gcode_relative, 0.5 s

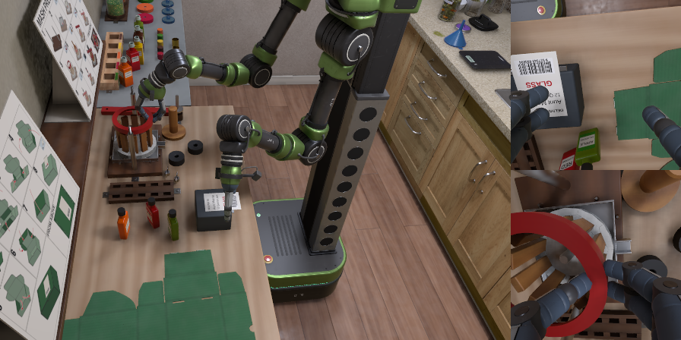R 635 -3 163, 13 -1 -99, -99 1 -13, 9, tips 0 -11 145, 12 14 146, -12 15 146. L 407 435 176, 0 0 -100, 18 98 0, 90, tips 0 54 146, 12 -53 147, -12 -52 146. Base. Camera 555 1306 1170, -17 -70 -69, -98 16 9

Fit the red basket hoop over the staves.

T1 G91 G1 X0.1 Y1.2 Z-7.8 A0.4 B0.3 C0.5 S0.0
T1 M100 (middle) 0.0 -0.1 -1.0
T2 G91 G1 X0.0 Y0.0 Z0.0 A0.0 B0.0 C0.0 S90.3
